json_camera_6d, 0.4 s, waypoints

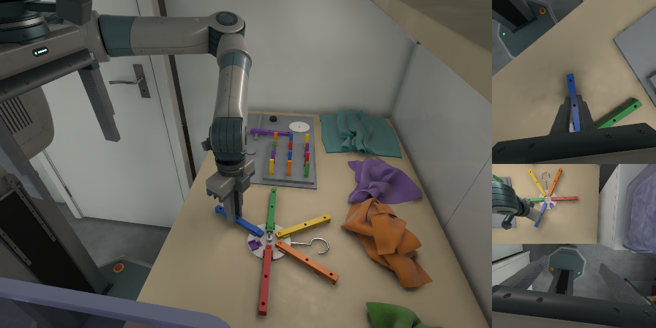R -246 -9 402, 2 79 62, -32 59 -74, 128. L -31 142 744, 2 79 62, 61 -50 61, 17. Base. Camera 592, -3 -79 -62
{"right": {"position": [-0.246, -0.009, 0.402], "rotation": [0.947, 0.179, -0.265, -0.319, 0.591, -0.741], "gripper": 0.128}, "left": {"position": [-0.031, 0.142, 0.744], "rotation": [-0.792, -0.364, 0.490, 0.610, -0.501, 0.614], "gripper": 0.017}, "base": [0.000, 0.000, 0.000]}

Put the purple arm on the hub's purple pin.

{"right": {"position": [-0.246, -0.009, 0.402], "rotation": [0.947, 0.178, -0.266, -0.319, 0.592, -0.740], "gripper": 0.128}, "left": {"position": [-0.031, 0.133, 0.738], "rotation": [-0.787, -0.367, 0.496, 0.617, -0.499, 0.609], "gripper": 0.028}, "base": [0.000, 0.000, 0.000]}
